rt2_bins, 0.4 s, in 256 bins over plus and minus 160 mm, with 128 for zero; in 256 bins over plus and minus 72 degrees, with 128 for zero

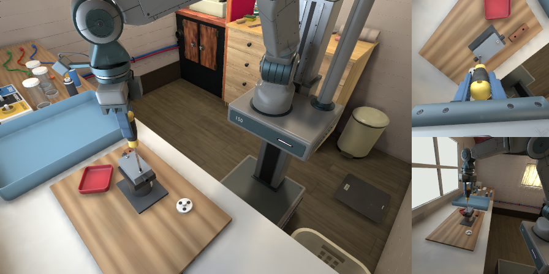R 618 -69 288, 1 0 -100, -65 -76 -1, 30. Camera 793 328 616, -54 -50 -67, -68 74 0

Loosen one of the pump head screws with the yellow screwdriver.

0 128 129 133 128 128 128 209
